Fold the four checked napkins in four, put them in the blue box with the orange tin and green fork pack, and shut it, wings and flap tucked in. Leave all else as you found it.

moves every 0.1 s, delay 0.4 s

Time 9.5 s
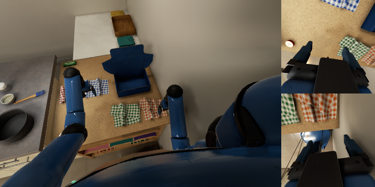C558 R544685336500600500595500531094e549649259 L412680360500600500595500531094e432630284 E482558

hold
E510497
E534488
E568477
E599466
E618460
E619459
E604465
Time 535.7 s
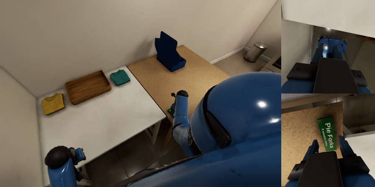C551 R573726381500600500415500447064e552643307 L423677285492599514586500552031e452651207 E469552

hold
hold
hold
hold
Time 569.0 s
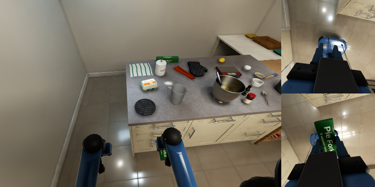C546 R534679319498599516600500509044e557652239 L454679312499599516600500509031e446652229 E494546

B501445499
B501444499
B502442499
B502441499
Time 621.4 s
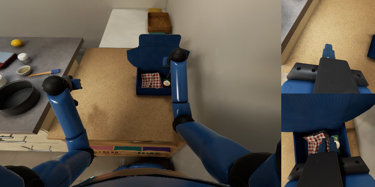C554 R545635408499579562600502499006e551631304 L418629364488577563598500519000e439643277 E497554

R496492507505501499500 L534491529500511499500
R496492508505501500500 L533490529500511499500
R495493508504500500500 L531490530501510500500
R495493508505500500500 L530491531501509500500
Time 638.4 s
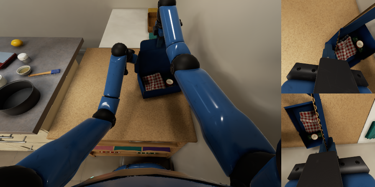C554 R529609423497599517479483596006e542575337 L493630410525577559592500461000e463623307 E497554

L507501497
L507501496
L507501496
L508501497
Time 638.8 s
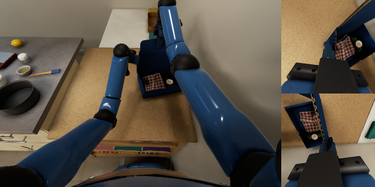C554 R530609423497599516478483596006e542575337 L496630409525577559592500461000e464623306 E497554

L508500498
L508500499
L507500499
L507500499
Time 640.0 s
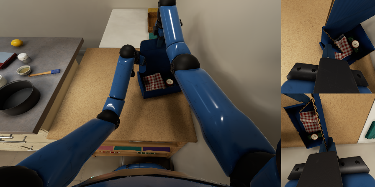C554 R530609423497599517479483596006e542575337 L503631408525577559592500461000e467623306 E497554

L507499501
L506499502
L506499503
L506499502
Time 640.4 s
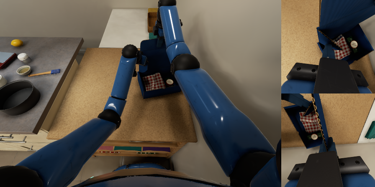C554 R530609423497599517479483596006e542575337 L505631408525577559592500461000e468622306 E497554

L506499502
L505499503
L505499503
L503499503
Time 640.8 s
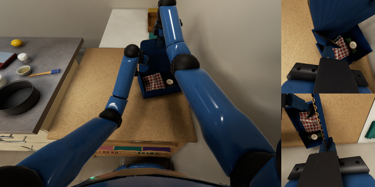C554 R530609423497599517479483596006e542575337 L508631409525577559592500461000e470621307 E497554

L502499502
hold
hold
L498500499
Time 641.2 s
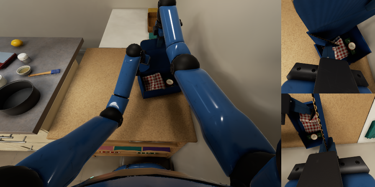C554 R529609423497598517479483596006e542575337 L510631410525577559592500461000e471620308 E497554

L496500497
L494500495
L491500494
L488501495
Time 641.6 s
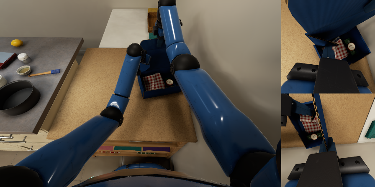C554 R529609423497598517479483596006e542575337 L510631410525577559592500461000e471620308 E497554

L486501497501499500500
L485500499
L484500499
L484499500
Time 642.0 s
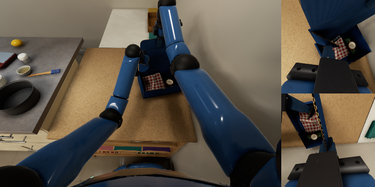C554 R529609423497598517479483596006e542575337 L507631408525577559592500461000e469622306 E497554

L485499501
L487499502
L489499503
L492499503
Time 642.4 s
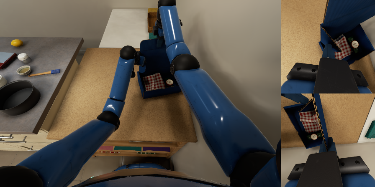C554 R529609423497598517479483596006e542575337 L501631407525576560592500461000e465624305 E497554

L495499502
hold
L499500500
hold
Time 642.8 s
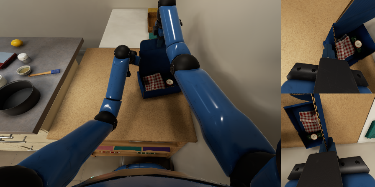C554 R529609423497598517479483596006e542575337 L495630408525576560592500461000e463624305 E497554

hold
L498499501
L496499501
L494499503499500500500
L492499504
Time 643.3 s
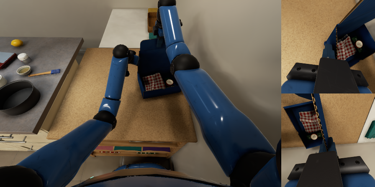C554 R529609423497598517479483596006e542575337 L494630409525576560592500461000e463624306 E497554

L491499506
L491499507
L491498507
L493499507
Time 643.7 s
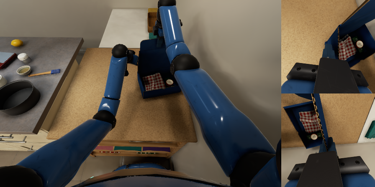C554 R529609423497598517479483596006e542575337 L492630410525577559592500461000e462623307 E497554

L495499505
L497499503
L499499502
hold
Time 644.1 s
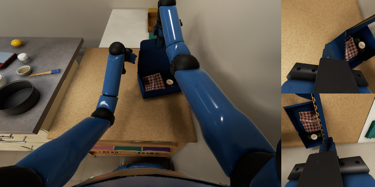C554 R529609423497598517479483596006e542575337 L489630413525577559592500461000e460621309 E497554

hold
hold
L500500497
L500499495
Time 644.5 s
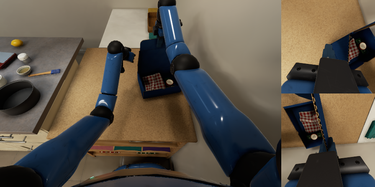C554 R529609423497598517479483596006e542575337 L488629414525577559592500461000e460621310 E497554

L502499492
L503498490501501500500
L504498488
L506499488501500500500
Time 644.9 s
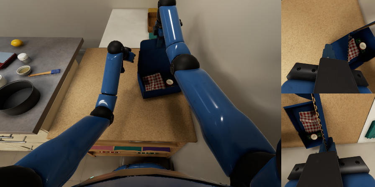C554 R529609423497598517479483596006e542575337 L488629413525577559592500461000e460621309 E497554

L507499489
L507499490501500499500
L507499491
L508499492
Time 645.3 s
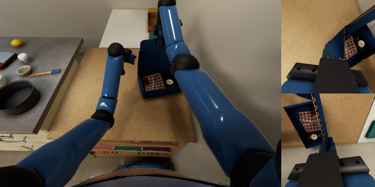C554 R529609423497598517479483596006e542575337 L490629408525576560592500461000e461625306 E497554

L509500493501500500500
L509500495502500499500
L511500496503500499500
L512500497503500499500
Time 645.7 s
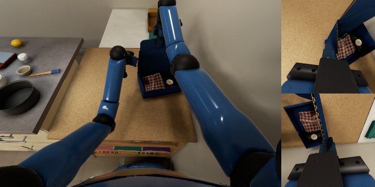C554 R529609423497598517479483596006e542575337 L493628404526575561592500461000e462627303 E497554

L513500498503500498500
L513500499503500498500
L514500501503501499500
L513500502503501499500
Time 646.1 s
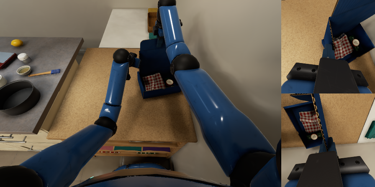C554 R529609423497599517479483596006e542575337 L498628402527572564592501461000e464629300 E497554

L512500503503500498500
L512500504503500498500
L512499505503500499500
L511499507503500499500
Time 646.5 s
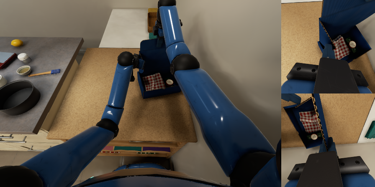C554 R529609423497599517479483596006e542575337 L504629403528569567592500461000e466630298 E497554

L511499508503500499500
L510499509503500499500
L509498510503500498500
L508498510503500498500
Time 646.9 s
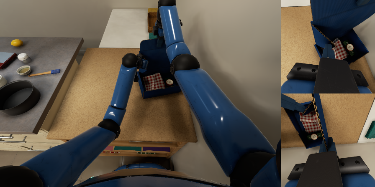C554 R529609423497599517479483596006e542575337 L509629405530565570592500461000e467629298 E497554

L506498510503500499500
L504499509
L503499507502501499500
L502500504
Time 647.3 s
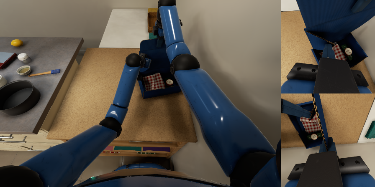C554 R529609423497599517479483596006e542575337 L513628409531561573592500461000e469627300 E497554

L500500502
hold
hold
L500500502500499500500
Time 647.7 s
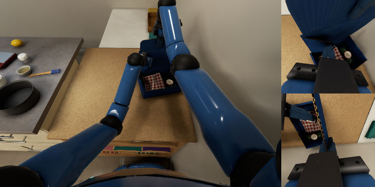C554 R529609423497598517479483596006e542575337 L515628412532559574592500460000e470626301 E497554

L500499503
L500499503
L500499503
L500499502
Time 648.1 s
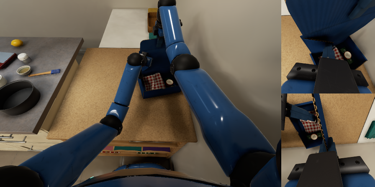C554 R529609423497598517479483596006e542575337 L515628413532559574592500461000e470626301 E497554

L500499501
hold
hold
L499499497
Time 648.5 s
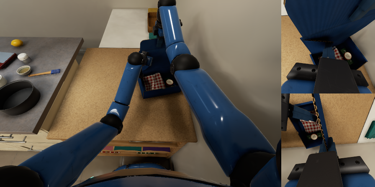C554 R529609423497598517479483596006e542575337 L515628414531559574592500461000e470625302 E497554

L497500493
L494501488
L490501484
L485502482501500500500
L481502483502500499500
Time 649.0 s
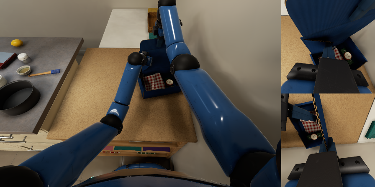C554 R529609423497598517479483596006e542575337 L515628412532559574592500461000e470626301 E497554

L478501486502500497500
L477500490502502495500
L477499494501504491500
L478497496499505487510
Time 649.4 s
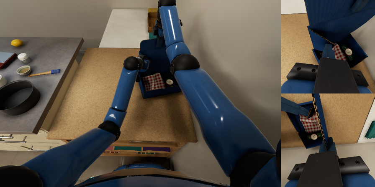C554 R529609423497598517479483596006e542575337 L508628405532557576592500461000e466632295 E497554

L483496497494502487506
L488496498490498489507
L491497498487497490500
L492497498486497490508
